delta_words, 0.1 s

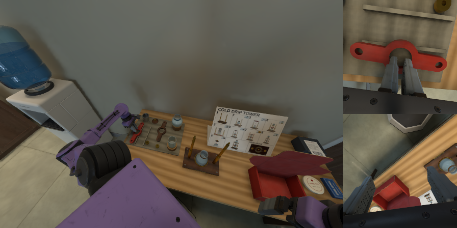R 274 378 -19, 0 100 0, -73 0 68, 94. L -279 730 502, 21 98 -5, -29 1 -96, 13. Base. Head 43 48. Camera 792, 0 74 67, 100 0 0

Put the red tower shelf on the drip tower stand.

R right 0 L down 4 near 1 tipaway 0 B500500500
